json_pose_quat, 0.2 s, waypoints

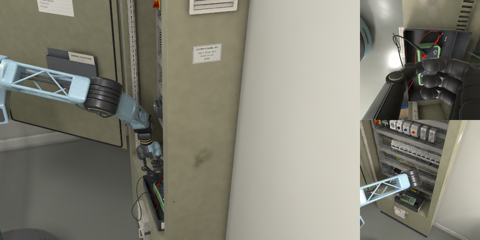R 727 39 144, 12 -6 -99, 99 -1 12, 0, tips 0 0 176, 30 14 133, 0 15 132, -30 14 132. Camera 390 -1497 1465, 25 80 -55, 96 -29 1
{"arm": {"position": [0.727, 0.039, 0.144], "rotation": [0.066, 0.709, 0.702, 0.021], "gripper": 0.000, "thumb": [0.000, 0.000, 0.176], "index": [0.030, 0.014, 0.133], "middle": [0.000, 0.015, 0.132], "ring": [-0.030, 0.014, 0.132]}}

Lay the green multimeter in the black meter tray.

{"arm": {"position": [0.691, 0.028, 0.174], "rotation": [0.064, 0.709, 0.702, 0.020], "thumb": [0.000, -0.001, 0.176], "middle": [0.000, 0.015, 0.133], "ring": [-0.030, 0.014, 0.133]}}
